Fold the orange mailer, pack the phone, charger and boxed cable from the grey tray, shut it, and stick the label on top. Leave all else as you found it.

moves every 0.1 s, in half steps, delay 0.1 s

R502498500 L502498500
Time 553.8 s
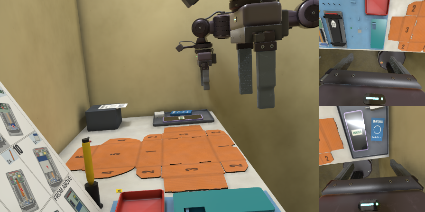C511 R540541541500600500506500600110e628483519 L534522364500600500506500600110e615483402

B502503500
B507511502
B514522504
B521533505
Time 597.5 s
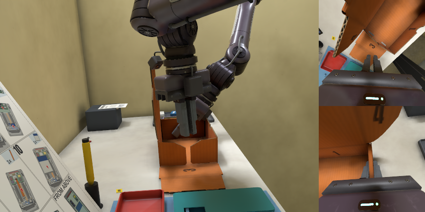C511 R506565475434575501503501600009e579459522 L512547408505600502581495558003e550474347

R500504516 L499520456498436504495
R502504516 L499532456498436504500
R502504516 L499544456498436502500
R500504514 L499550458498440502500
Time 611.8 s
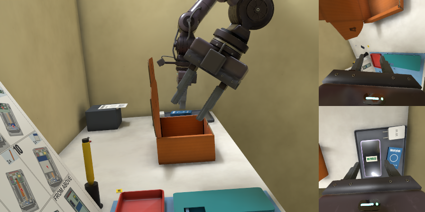C511 R516557530486599500501500600075e578433537 L510532399442581502576555464049e520436335

R500542500
R504532497500500500482
R504516497
hold
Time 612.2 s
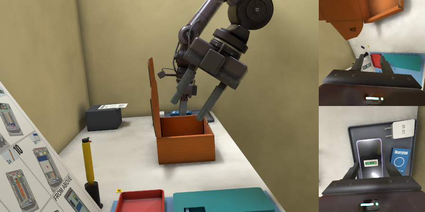C511 R516567530486599500502500600078e574440534 L510532399442581502576555464049e520436335

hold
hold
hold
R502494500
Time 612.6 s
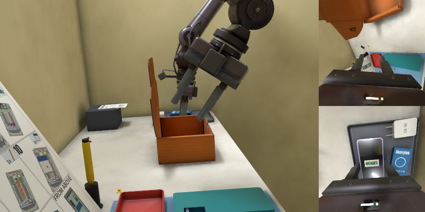C511 R516568530486599500502500600070e574441533 L510532399442581502576555464049e520436335

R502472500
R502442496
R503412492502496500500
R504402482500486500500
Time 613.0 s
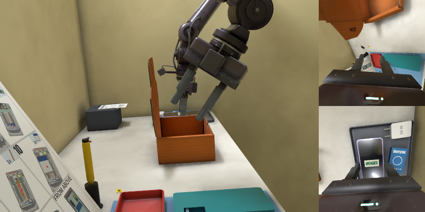C511 R516562530486599500502500600070e576436536 L510532399442581502576555464049e520436335

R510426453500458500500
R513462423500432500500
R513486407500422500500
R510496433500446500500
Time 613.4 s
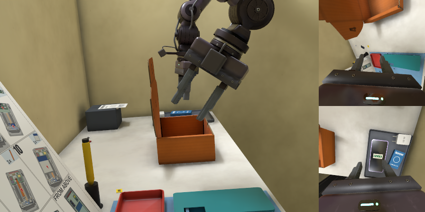C511 R518546521486599497472499596060e579425540 L511532399442581502576555464049e520436335

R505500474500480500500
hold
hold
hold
